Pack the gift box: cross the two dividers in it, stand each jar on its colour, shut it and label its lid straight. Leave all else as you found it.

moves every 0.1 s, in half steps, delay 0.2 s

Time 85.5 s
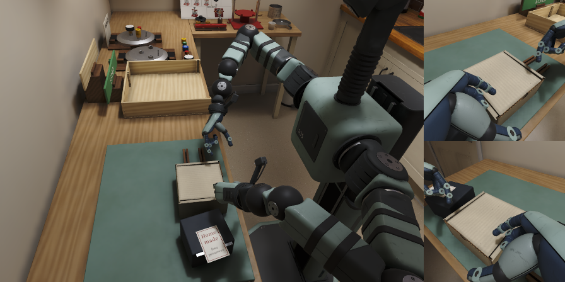C541 R521655422547567443414522454040t512504604i512575605m505536562r492534555e547601524 L528656382527567569596476485040t513497604i512425605m505463562r491467556e583609292

L490470447503488463500t500496500i500506500
L487466437505484455500t500496500
L487472431505482450500t500496500
L486480429505482450500i500504500r500500499
L487490431505484450500t501492499i501509499m500500498r500499498
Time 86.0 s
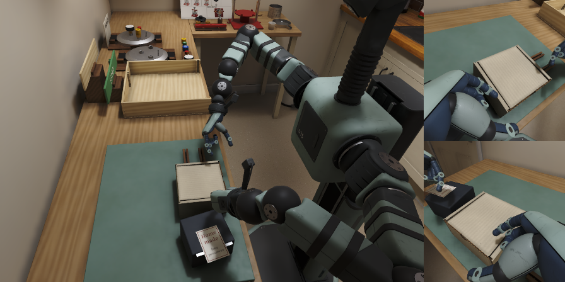C541 R521655422547567443414522454040t512504604i512575605m505536562r492534555e547601524 L525649370538555574586449493028t512490604i512434605m505463562r491467556e584605292

L489500430505484448500t500501500i501500500m499500500r500499500
L489510432505484448500t500501500i500497500m500500501r500500501
L487522433505484448500
L488532435505486448500e439476534
L490542434505486450500e430472545
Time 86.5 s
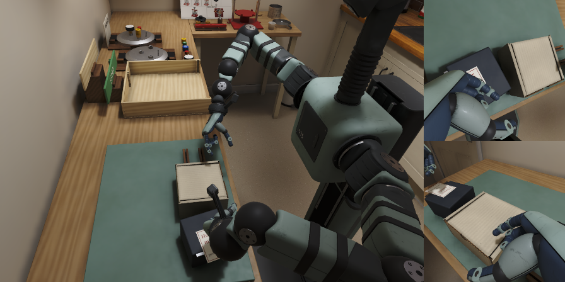C541 R521655421547567443414522454040t512504604i512575605m505536562r492534555e547601524 L522648352546531583554416501025t513487604i513436605m505463562r491466556e577602295

L490550434503484451500e417474562
L489556437504484453500e407490573
L490552442504486459500
L497540457501490470500
L500526473500494481500
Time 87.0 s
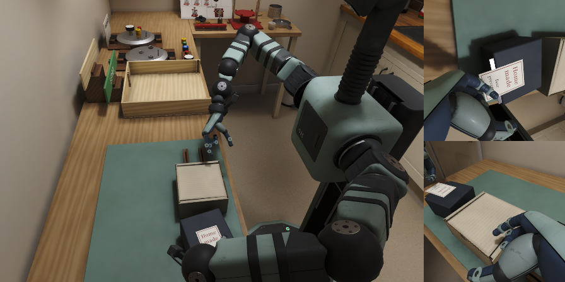C541 R521655421547567443414522454040t512504604i512575605m505536562r492534555e547601524 L518660334542506590512401502026t513487604i513435605m505463563r491466556e556598310

L504512486501496489500
hold
hold
hold
hold
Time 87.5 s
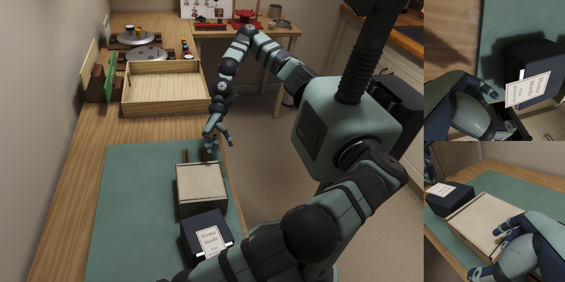C541 R521655421547567443414522454040t512504604i512575605m505536562r492534555e547601524 L518664329539501592499400501026t513487604i513435605m505463563r491466556e552601314

hold
hold
L505500503
hold
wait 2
Rt500503500i500495500 L501510502t500496500i500503500
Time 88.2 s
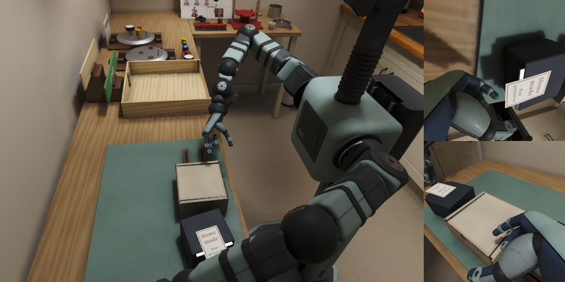C541 R521655422547567443414522454040t512504604i512575605m505536562r492534555e547601524 L518664329539501592499400501026t513487604i513435605m505463563r491466556e552601314

Rt500507500i500492500 L497522505500502500500t500495500i500505500
Rt500510500i500489500 L494526514
Rt500511500i500489500 L491522524501502502500t500496500i500504500
Rt500510500 L491512526t500497500i500504500
Rt500508500i500495500 L495504525t500497500
Rt500502500i500496500 L498498515t500497500i500504500
